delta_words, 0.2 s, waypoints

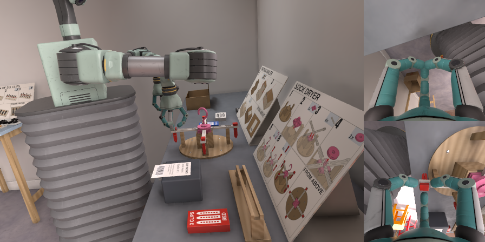R -74 339 960, -1 100 1, 81 1 -59, 30, tips 0 -23 133, 19 11 133, -20 11 133. L -133 322 1190, 0 100 -1, 13 -1 -99, 0, tips 0 8 133, 7 -3 133, -7 -3 133. Base. Camera 431, -4 31 95, 99 12 0

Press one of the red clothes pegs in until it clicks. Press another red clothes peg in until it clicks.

R right 8 up 27 near 10 ccw 1 close 6t500505500i496498500m504498500 L right 55 up 8 near 35 cw 2 open 1t500497498i495503497m505501497 B500500500
